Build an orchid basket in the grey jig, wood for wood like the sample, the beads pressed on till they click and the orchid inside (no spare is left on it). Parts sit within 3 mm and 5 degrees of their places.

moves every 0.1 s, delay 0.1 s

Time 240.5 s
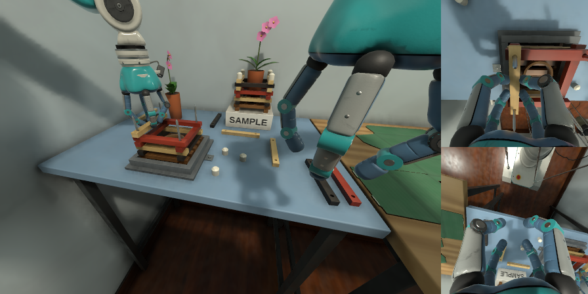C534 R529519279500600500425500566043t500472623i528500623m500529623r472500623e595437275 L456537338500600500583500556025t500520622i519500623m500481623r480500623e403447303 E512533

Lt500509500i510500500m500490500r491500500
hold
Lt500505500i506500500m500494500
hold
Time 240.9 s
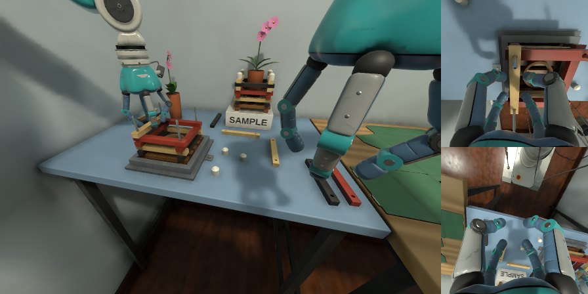C534 R529519279500600500425500566043t500472623i528500623m500529623r472500623e595437275 L456537338500600500583500556042t500528622i527500623m500473623r473500623e403447303 E512533

L500495499t500500501
L500489499500501500500
L499479500500499500500
L499469501500494500500
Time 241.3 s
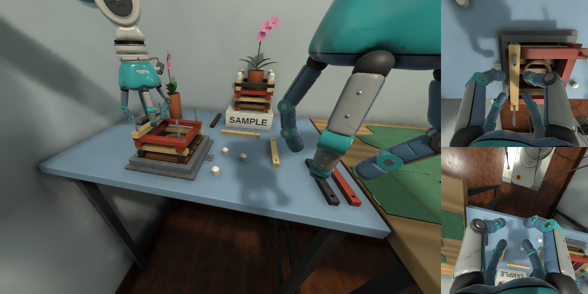C534 R529519279500600500425500566043t500472623i528500623m500529623r472500623e595437275 L456534338500600500583500556044t500528623i528500623m500472623r471500623e403446302 E512533

L498463506500487500500
L496460515500478500500e502482494
L494461520500471500500
L494462522499469500500
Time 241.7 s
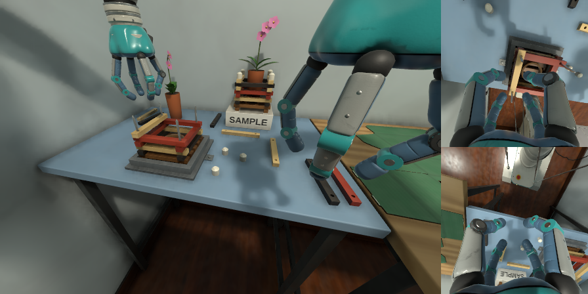C534 R529519279500600500425500566043t500472623i528500623m500529623r472500623e595437275 L455518343500600500566500575043t500528623i528500623m500471623r471500623e402439300 E512533

L494464522499470500500
L494466522500473500500
L495471518501480500500
L497480513501487500500
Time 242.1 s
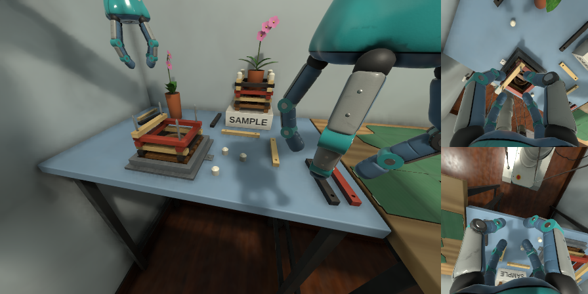C534 R529519279500600500425500566043t500472623i528500623m500529623r472500623e595437275 L452503353500600500528500596043t500528623i528500623m500471623r471500623e405434299 E512533

L498488507500493500500
L499494502
hold
hold
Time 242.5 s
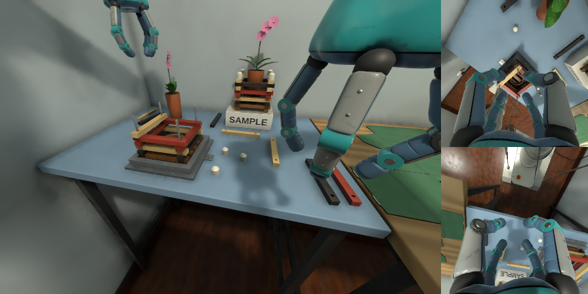C534 R529519279500600500425500566043t500472623i528500623m500529623r472500623e595436275 L451499356500600500519500598043t500528623i528500623m500471623r471500623e407433299 E512533

B502500496
B506500484
B511500466
L502499501 B516498451
